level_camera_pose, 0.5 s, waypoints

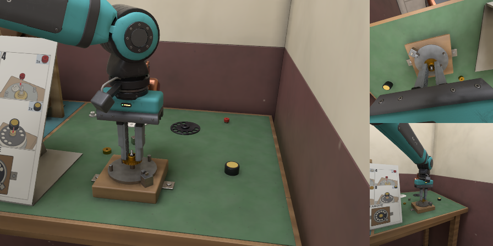R -92 320 567, -1 100 0, -99 -1 14, 17. Camera 1189, 1 41 91, 100 -2 0
R477580392499600500401499514017

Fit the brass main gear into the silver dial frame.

R477584392499600499401499513012
